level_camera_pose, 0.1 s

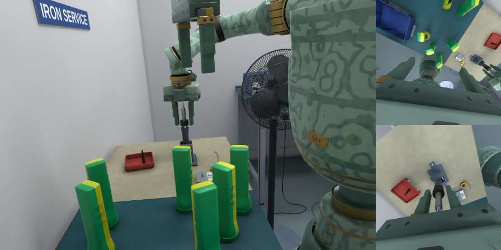R -31 254 821, 0 100 0, 98 0 -21, 38. L 12 41 484, 0 100 0, -29 0 96, 110. Base. Camera 400, -2 31 95, 100 7 0
R492563455500600500598500479038 L503510371500600500471500596110 B500500500

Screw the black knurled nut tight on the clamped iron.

R492563455500600500598500479000
